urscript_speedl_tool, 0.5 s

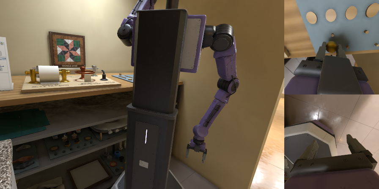R 409 662 859, 0 100 0, 93 0 -38, 94. L 13 148 1226, 0 100 0, 92 0 39, 37. Base. Camera 1082, 2 27 96, 100 -7 0

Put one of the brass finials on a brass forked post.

speedl(in_tool([0.001, 0.000, 0.000, 0.00, 0.00, 0.00]), a=5) # right
rq_move(0) # right
speedl(in_tool([0.001, -0.003, 0.000, 0.00, 0.00, 0.00]), a=5) # left
rq_move(183) # left
set_base([0.000, 0.000, 0.475])
